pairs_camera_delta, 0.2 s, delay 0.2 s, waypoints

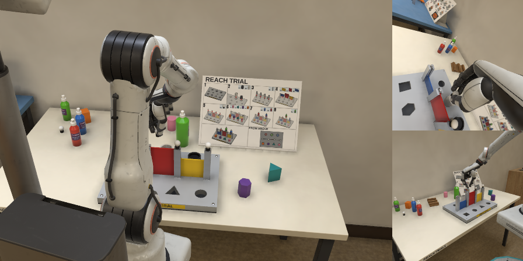R -139 -6 1363, -1 82 57, -56 -47 68, 8, tips 21 50 176, 34 78 178, 8 80 178, -14 60 80, -31 59 72. Base. Camera 1736, 2 -83 -56

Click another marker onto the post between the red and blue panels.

position x=-39 y=+15 z=-17 rotation rx=-0.4 ry=-0.7 rz=-0.1 grip=-8 thumb thumb_x=+3 thumb_y=+32 thumb_z=-12 index index_x=-4 index_y=-16 index_z=-7 middle middle_x=-1 middle_y=-17 middle_z=-8 ring ring_x=+0 ring_y=+0 ring_z=+0 little little_x=+1 little_y=+0 little_z=+0 | base forward=+0 left=+0 turn_left=+0.0
